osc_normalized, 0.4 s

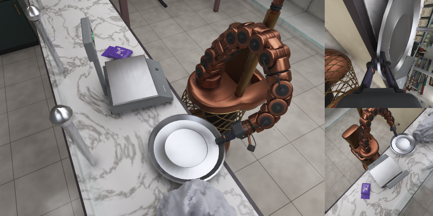R 283 424 981, 73 -21 -65, 62 -19 76, 6. Camera 732 736 1891, -26 -53 -80, -89 45 0

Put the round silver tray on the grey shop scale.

[0.169, -0.051, 0.335, -0.003, -0.020, -0.104, 1.00]
